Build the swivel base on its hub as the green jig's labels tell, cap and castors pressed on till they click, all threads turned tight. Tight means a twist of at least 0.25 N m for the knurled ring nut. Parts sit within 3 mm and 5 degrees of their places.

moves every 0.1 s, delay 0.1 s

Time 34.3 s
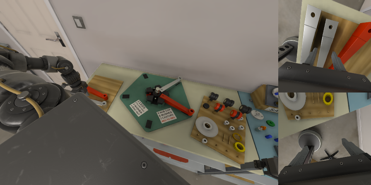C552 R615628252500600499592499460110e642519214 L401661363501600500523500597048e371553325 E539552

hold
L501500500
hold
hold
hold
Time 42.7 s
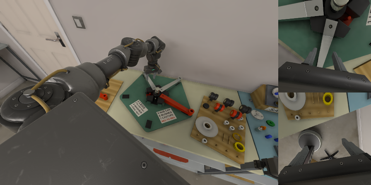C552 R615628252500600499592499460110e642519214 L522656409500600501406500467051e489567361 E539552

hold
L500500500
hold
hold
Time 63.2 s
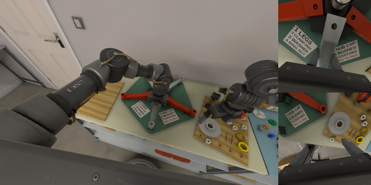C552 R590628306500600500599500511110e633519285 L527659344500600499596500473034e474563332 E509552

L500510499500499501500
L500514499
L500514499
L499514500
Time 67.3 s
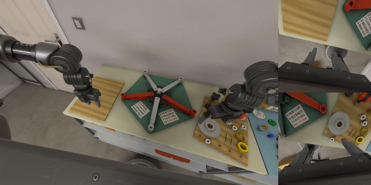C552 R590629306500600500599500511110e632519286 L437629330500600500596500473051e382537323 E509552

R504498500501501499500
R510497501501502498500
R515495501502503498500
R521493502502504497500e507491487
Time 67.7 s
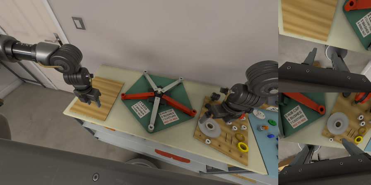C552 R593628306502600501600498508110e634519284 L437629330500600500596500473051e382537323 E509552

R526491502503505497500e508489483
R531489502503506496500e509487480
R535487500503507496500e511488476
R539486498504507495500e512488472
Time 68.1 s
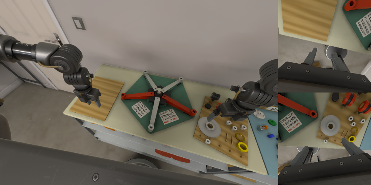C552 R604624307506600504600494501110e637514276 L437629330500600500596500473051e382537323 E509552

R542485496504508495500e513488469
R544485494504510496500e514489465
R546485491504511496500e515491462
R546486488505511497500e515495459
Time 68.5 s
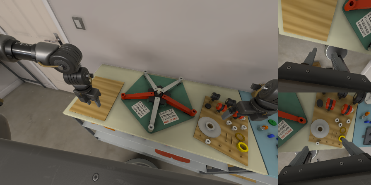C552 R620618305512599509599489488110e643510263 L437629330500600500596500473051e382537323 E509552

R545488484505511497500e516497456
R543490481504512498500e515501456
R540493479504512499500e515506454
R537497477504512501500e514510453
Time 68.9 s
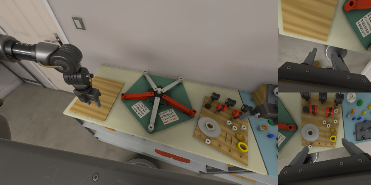C552 R637614299516598512596488473110e649511246 L437629330500600500596500473051e382537323 E509552

R531503476504511502500e514516454
R527508474503511503500e513520457
R521512475502511504500
R515516476501511506500
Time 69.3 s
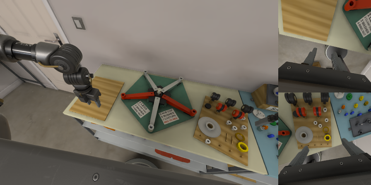C552 R647616290514598515591493459110e654518229 L437629330500600500596500473051e382537323 E509552

R508521478501510507500e509532468
R502524481501509508500e508536472
R496527485500507508500e508538477
R489529490500505509500e506540487
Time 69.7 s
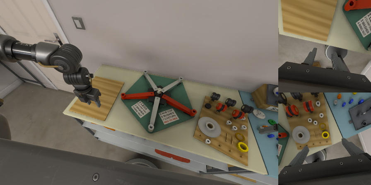C552 R649625282505599515586503449110e657531218 L437629330500600500596500473051e382537323 E509552

R483530495499503509500e506541491
R478530501499501510500e505542498
R474529506499499510500e504540505
R471527510499497509500
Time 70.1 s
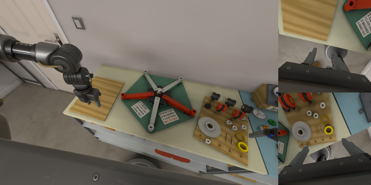C552 R642636282493599514584514447110e659546217 L437629330500600500596500473051e382537323 E509552

R469525514499495508500e502538516
R467521518499494507500e501532522
R467517521499492506500e499528529
R468514522499491505500e498523533
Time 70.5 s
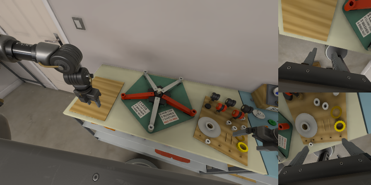C552 R630645288482598512586521453110e659559225 L437629330499600500596500473051e382537323 E509552

R469510522499490503500e497518534
R473507522499490502500e496512536
R475504522499489500500e495508538
R479501522499489499500e495502537
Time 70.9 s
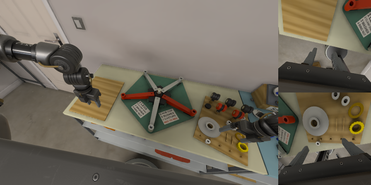C552 R619648296478597507590523464110e658564238 L437629330499600500596500473051e382537323 E509552

R482498522499488497500e494499537
R486496520499489496500e493496536
R489494519499490496500e493493533
R493493518499491495500e493488531
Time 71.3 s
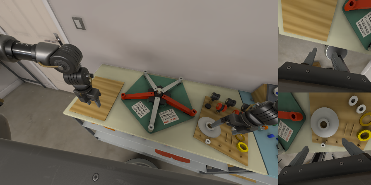C552 R613647304481598503596519478110e655563251 L437629330499600500596500473051e382537323 E509552

R497492517499491494500e493487528
R499491515500491494500e492484528
R500490514500492494500e493484523
R502490512500494494500e493484521
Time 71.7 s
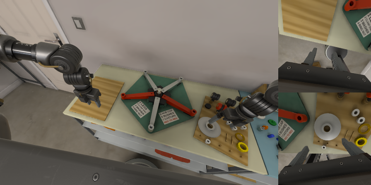C552 R612644310489599501599511489110e653557261 L437629330499600500596500473051e382537323 E509552

R503490511500495494500e493484520
R504491509499495494500e493486517
R505491508500496495500e495488514
R504492507500497496500e496490510
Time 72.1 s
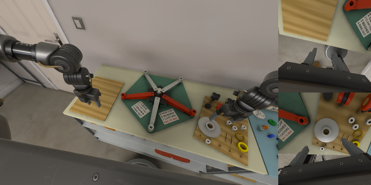C552 R614640314496600500600504495110e650552268 L437629330500600500596500473051e382537323 E509552

R504494505500498497500e497492507
R502495504500498497500e497493507
R502497502
hold
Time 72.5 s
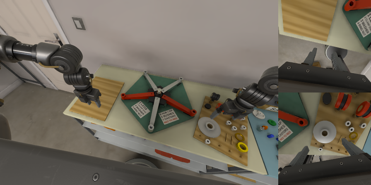C552 R615638315500600500600500498110e649549270 L437629330499600500596500473051e382537323 E509552

hold
R500500500
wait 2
R500511500500500500462
R500523500e498507506
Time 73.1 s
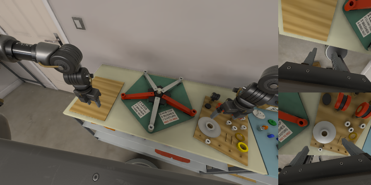C552 R615639316500600500600500497110e649550270 L437629330500600500596500473051e382537323 E509552

R500538499
R500546500
R500549500
R500546500
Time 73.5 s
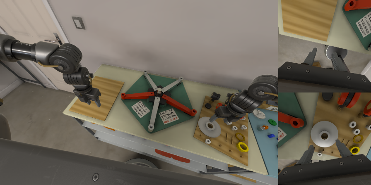C552 R615655315500600500600500498072e647557273 L437628330500600500596500473051e382536323 E509552

R500533500
R500522499
R500510500
hold
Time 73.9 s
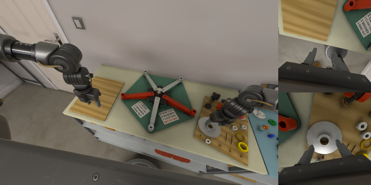C552 R615665315500600500600500498072e646563274 L437629330500600500596500473051e382536323 E509552

hold
R500500500
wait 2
R500508501
R500515502
R500520501
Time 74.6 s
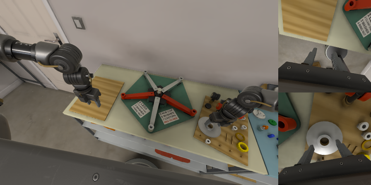C552 R615666316500600500600500497072e645564275 L437629330500600500596500473051e382536323 E509552

R500518501
R500512500
R500505500500500500500e498500503
hold
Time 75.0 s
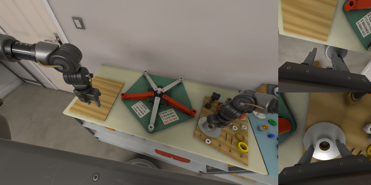C552 R615672316500600500600500497072e644567276 L437629330499600500596500473051e382536323 E509552

hold
hold
R500500500500500500469
hold
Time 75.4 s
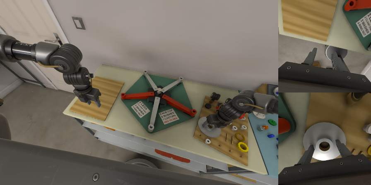C552 R615673316500600500600500498072e644567276 L437629330500600500596500473051e382536323 E509552

hold
hold
hold
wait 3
R499486500
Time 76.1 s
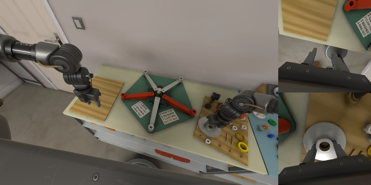C552 R615673316500600500600500497053e644567276 L437629330500600500596500473051e382536323 E509552

R497470502
R489452509500498500500
R479444516500496500500
R465451527500493500500e483473530
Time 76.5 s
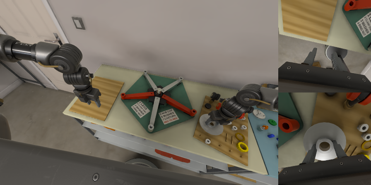C552 R611658319500600500600500500053e644560277 L437629330499600500596501473051e382536323 E509552

R454465536500491500500
R445479542499489500500
R443486544499489500500
R442488544500489500500
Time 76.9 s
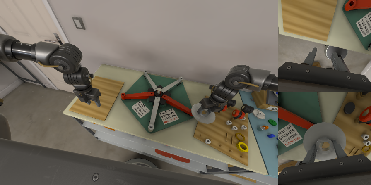C552 R593648333500600499599500513053e631554294 L437629330499600500596500473051e382536323 E509552

R443489543501489500500e447493545
R443489543501489500500e442485543
R443489543501489500500e438483539
R444489544500489500500
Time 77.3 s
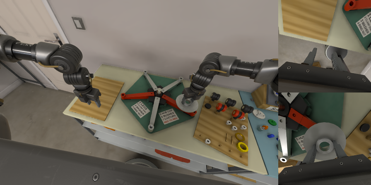C552 R571645349500600499596500527053e609551310 L437629330499600500596501473051e382537323 E509552

R443489544501490500500
R443490543501490500500
R444490543501489500500
R449495540500490500500
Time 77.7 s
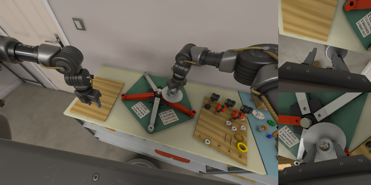C552 R550643365500600499592500540053e583551319 L437631330499600500596501473051e382538323 E509552

R454501536500491500500
R468509524501494500500
R484514512
R498513503
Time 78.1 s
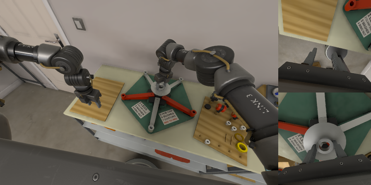C552 R537645375500600499588500548053e558556320 L437631330500600500596500473051e383538323 E509552

R503508500
hold
R501500500
hold
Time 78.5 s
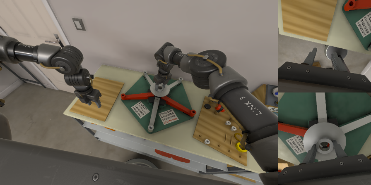C552 R536647376499600500588501548053e556558320 L437630330499600500596500473051e382538323 E509552

hold
hold
hold
hold
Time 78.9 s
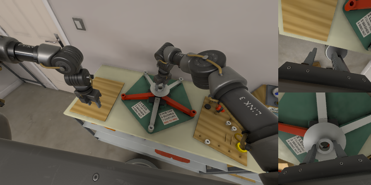C552 R536647376500600500588500548053e556558320 L437631330500600500596500473051e382538323 E509552

R500504499
R500510498
R500516498e498514500
R500518499e495517498
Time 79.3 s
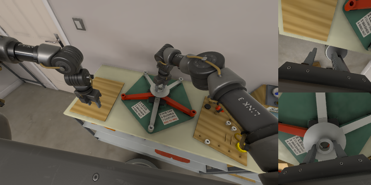C552 R537650375500600500588501548053e556560320 L437630330500600500596500473051e382538323 E509552

R501521500500500499500e490519497
R501522500
R501523499
R501520500
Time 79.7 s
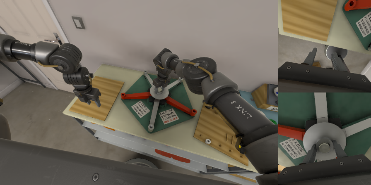C552 R537657375500600500588500548053e552566319 L437628330500600500596500473051e382536323 E509552

R501513499
R501506500
hold
hold
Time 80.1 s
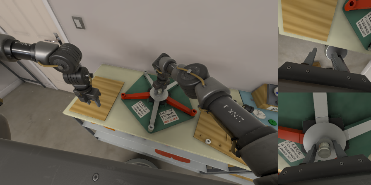C552 R537660375500600500588500548053e549569318 L437628330500600500596500473051e382536323 E509552

hold
R501501500500500500517
hold
hold
hold
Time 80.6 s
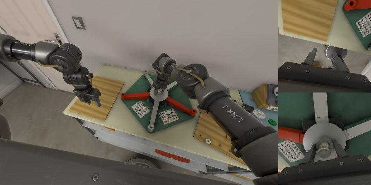C552 R537660375500600500588500548069e549569318 L437628330500600500596500473051e382536323 E509552

hold
hold
R500492499
R499478499
R506463497500501500500
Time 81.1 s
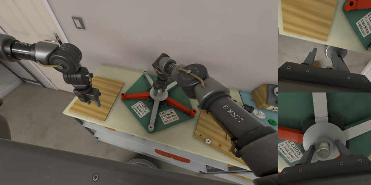C552 R537659375500600500588500548070e551566319 L437628330500600500596500473051e382536323 E509552

R516453490500504500500
R532458480500508500500e576460504
R547475470500511500500e585469496
R559495462499514501500e587484488
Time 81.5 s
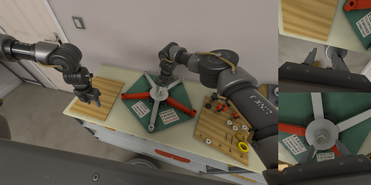C552 R544644371501600500591499542070e576553320 L437629330500600500596500473051e382536323 E509552

R563506459499516501500e583497481
R563510459499516501500e577504475
R562511459499516500500e570507470
R563511459499516500500e565506467
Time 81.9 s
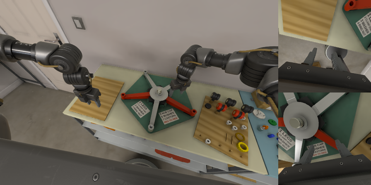C552 R567645357500600500597500523070e606553312 L437629330500600500596500473051e382536323 E509552

R561509460500515500500
R562509460500515500500
R561510460500515500500
R562510460499516500500
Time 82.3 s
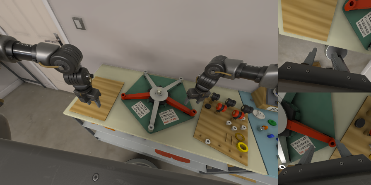C552 R590650342500600500600500503070e628556297 L437629330500600500596500473051e382537323 E509552

R561510461499516500500e543502454
R562510460499516500500e540501452
R561510460500515500500e537500449
R561509460500515500500e533506448
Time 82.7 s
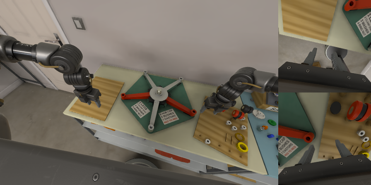C552 R613653327500600500598500483070e643556279 L437629330500600500596500473051e382537323 E509552

R562509460500515500500e529505447
R562509461500515500500e524504449
R561510461500515499500e519501454
R559512463500515499500
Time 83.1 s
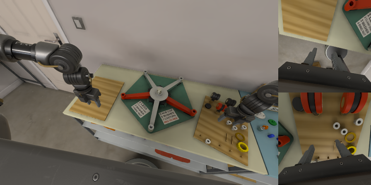C552 R637656312499600500593500464070e653557260 L437629330500600500596500473051e382536323 E509552

R555515465500514500500
R543519472500511500500
R525521484
R508518495500502499500
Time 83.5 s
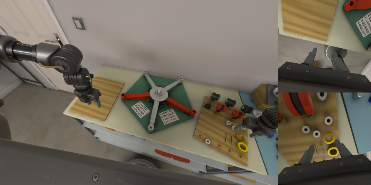C552 R656663300500600500586500449070e656560250 L437629330499600500596500473051e382537323 E509552

R501510500
R499503501
hold
hold
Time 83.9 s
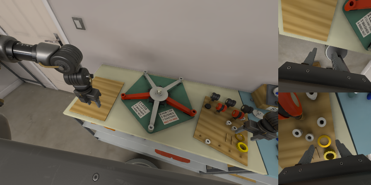C552 R657667300500600500585499448070e656561250 L437629330500600500596500473051e382537323 E509552

hold
R500500500
L500500500
hold
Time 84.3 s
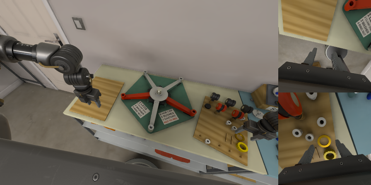C552 R657667300500600500585499448070e656561250 L437629330499600500596500473051e382537323 E509552

R500501500
R499509500
R499517500
R499520500
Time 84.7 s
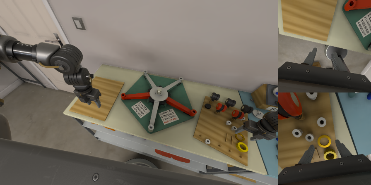C552 R657669300500600500586499448070e655563252 L437629330500600500596500473051e382537323 E509552

R500517500
R499511500
R500505500
hold
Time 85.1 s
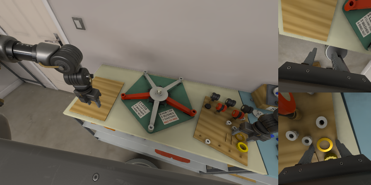C552 R656675300500600500586499448070e654566253 L437629330500600500596500473051e382537323 E509552

hold
hold
R500500500500500500469
hold
hold
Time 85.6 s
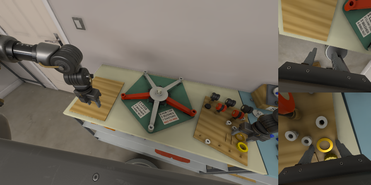C552 R656675300500600500586500448069e654566253 L437629330500600500596500473051e382537323 E509552

hold
hold
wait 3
R496485502
R490471506500498500500
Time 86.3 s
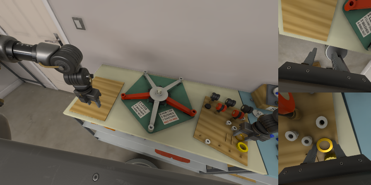C552 R656675300500600500586500448049e655565253 L437629330500600500596500473051e382537323 E509552

R473463518500493501500e501482506
R456467528500489501500e496486521
R442475537500486500500e489490537
R437481540500484500500
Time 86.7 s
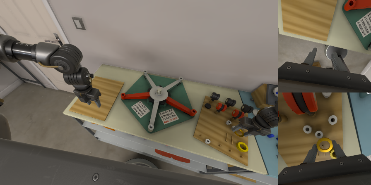C552 R645661307500600500590500456049e654558259 L437628330499600500596501473051e382536323 E509552

R435486541500483500500
R436488540500484500500
R437487540500485500500
R436486541500484500500
